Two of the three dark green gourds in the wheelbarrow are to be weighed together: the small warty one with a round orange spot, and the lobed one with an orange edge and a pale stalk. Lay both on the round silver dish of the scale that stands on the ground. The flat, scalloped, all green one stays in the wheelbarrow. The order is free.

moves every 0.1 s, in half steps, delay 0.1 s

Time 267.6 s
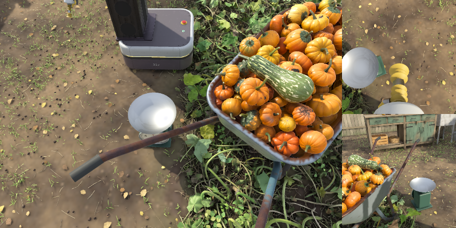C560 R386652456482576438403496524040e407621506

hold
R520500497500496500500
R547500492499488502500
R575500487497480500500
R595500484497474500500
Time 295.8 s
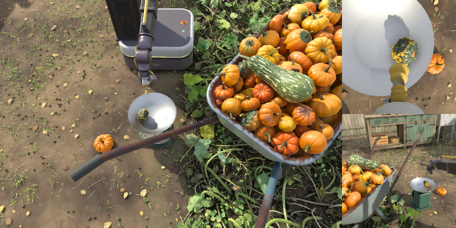C560 R459742425500587450432463437040e461694473

R566406483502498497500
R572410482503498495500
R574416482503498495500
R580418481502498494500
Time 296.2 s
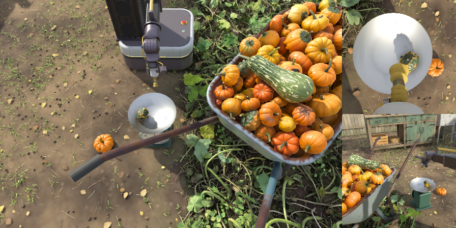C560 R473723421503588452432467435040e472677469

R582422482502498494500
R584422482503498495500
R586422480503498495500
R584422482505498493500
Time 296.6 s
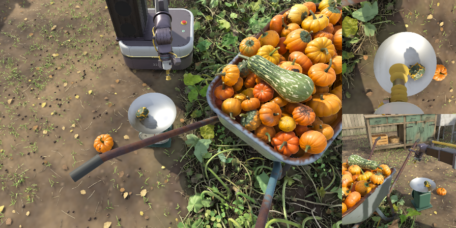C560 R491707417507588454432470433040e485663464

R584422482503498492500
R584424482502498494500
R587426481503498495500
R591430479503498495500
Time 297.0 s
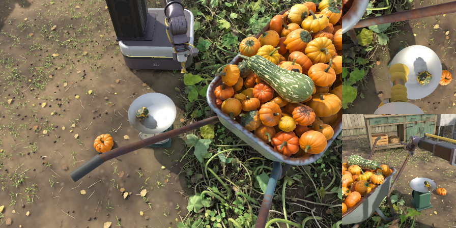C560 R511689412511589457431476432040e499649459

R595440477503498495500
R601450476503498495500
R605462474502498494500
R607474471502498494500
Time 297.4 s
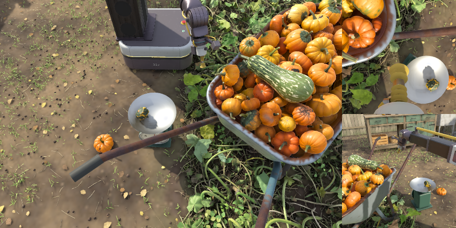C560 R529681407515590458431479430040e516639452

R610488470503498495500
R612500467505498493500
R611510469
R609516467503500495500
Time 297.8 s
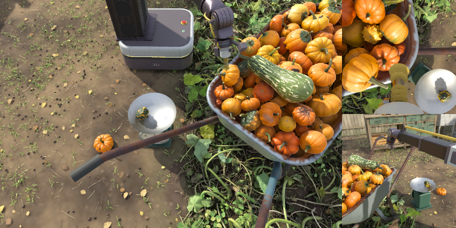C560 R552680401518590461431483429040e535638443

R602532464503498495500
R591550459502498494500
R569568458
R547576462
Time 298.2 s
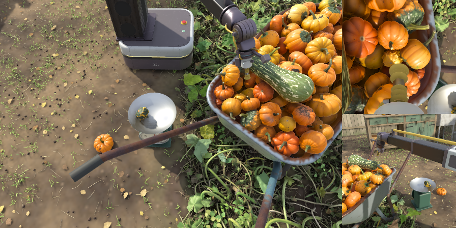C560 R570689393521590462432486428040e550647434

R526570470
R516556477
R507532487
hold
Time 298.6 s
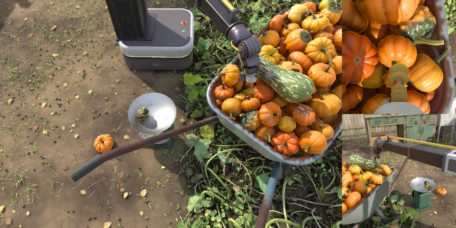C560 R575701387522590462432486428040e554657429

R500500500
hold
hold
R503514492498492503460
R507528487498486506500
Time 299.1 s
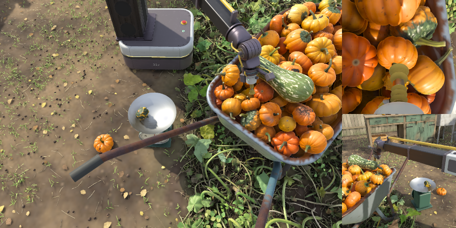C560 R575702387522590462433485427040e554658428

R510540483497482508500
R510540483494480508500
R509534487495482507500
R507524490497488505500
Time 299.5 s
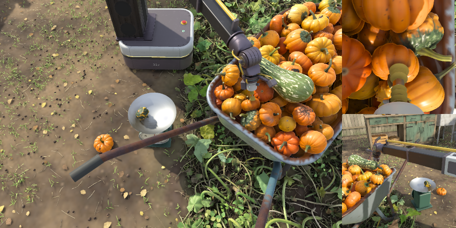C560 R577710384522590462444480420000e556665425

R503512495498494503500
R500506497
R497498498502500501500
R495488494
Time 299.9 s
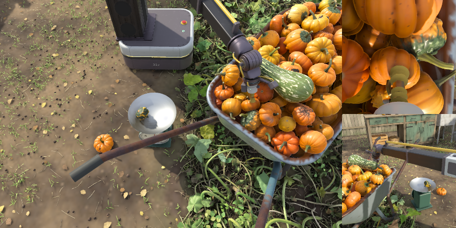C560 R577711383521590463447479418000e557666424

R491474491
R490464493503502500500
R487456501510506500500
R483454510518510498500
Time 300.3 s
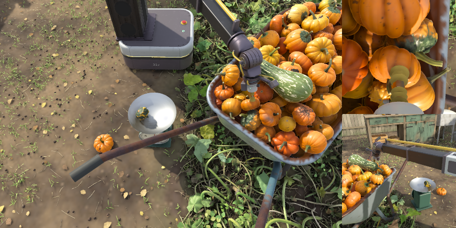C560 R575705382520591465445481419000e555660422

R481462526524514500500
R484476540527516500500
R488490551529516501500
R492502553529516501500
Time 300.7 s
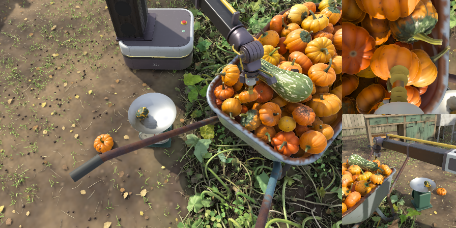C560 R572699389518596481436496423000e554653422

R495514548527514500500
R496524544523512499500
R498532530514508500500
R500534520
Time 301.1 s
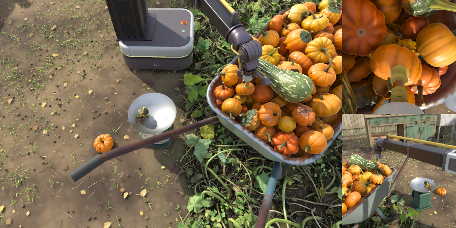C560 R571704398517598495430508429000e553656424

R503530510
R501522506
R502512501
hold
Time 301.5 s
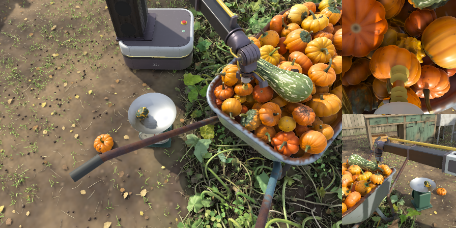C560 R571709399516599495430508429000e554660425

hold
R500500500
hold
R500500500500500500530
R500498500
